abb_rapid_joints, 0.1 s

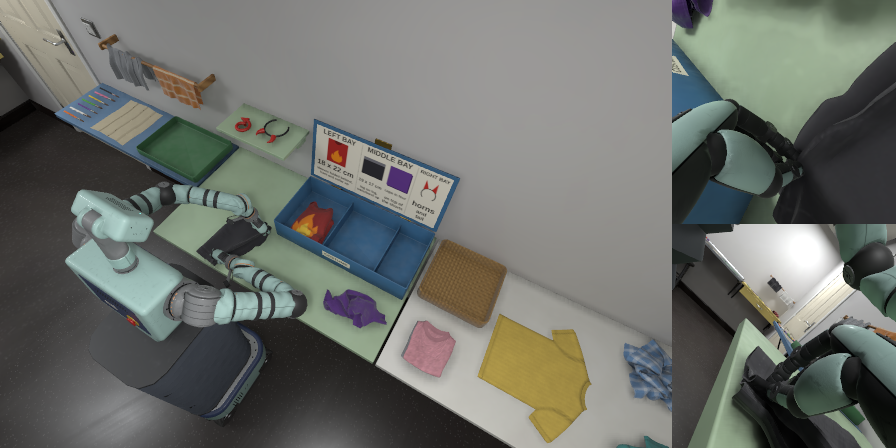R joints 47 47 -82 118 28 -5 21, 298 35 30, 6 56 -82, 9 82 57, 0, tips 14 38 103, 18 47 106, 2 42 103. L joints 73 21 -71 76 87 -68 -16, 506 -55 32, 29 22 -93, 11 96 26, 0, tips 14 -36 102, 17 -48 105, 3 -42 103. Torso joints 253. Base. Camera -83 -767 1385, 48 28 -83, 51 -86 1
T_ROB_R: MoveAbsJ [46.9,47.4,-82.3,117.9,27.7,-5.2,20.8], vmax, fine, tool0;
T_ROB_R: g_MoveTo 0.0;
T_ROB_R: Set_thumb [13.5,38.4,102.7];
T_ROB_R: Set_index [17.6,47.1,105.5];
T_ROB_R: Set_middle [1.9,42.2,103.3];
T_ROB_L: MoveAbsJ [73.0,20.6,-71.2,75.9,87.4,-68.1,-16.0], vmax, fine, tool0;
T_ROB_L: g_MoveTo 0.0;
T_ROB_L: Set_thumb [14.3,-36.4,102.4];
T_ROB_L: Set_index [17.4,-47.5,105.2];
T_ROB_L: Set_middle [2.8,-42.1,102.8];
Set_torso [252.9];
Set_base [0.0,0.0,0.0];

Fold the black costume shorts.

T_ROB_R: MoveAbsJ [46.4,47.6,-82.4,117.4,27.1,-3.8,20.2], vmax, fine, tool0;
T_ROB_R: Set_thumb [16.7,63.2,88.4];
T_ROB_R: Set_index [16.2,25.2,94.4];
T_ROB_R: Set_middle [3.6,35.9,99.8];
T_ROB_L: MoveAbsJ [73.0,19.7,-71.5,74.8,87.1,-68.0,-16.1], vmax, fine, tool0;
T_ROB_L: Set_thumb [16.3,-61.3,88.3];
T_ROB_L: Set_index [16.3,-26.7,95.0];
T_ROB_L: Set_middle [3.7,-36.4,99.6];
Set_base [0.0,0.2,0.0];
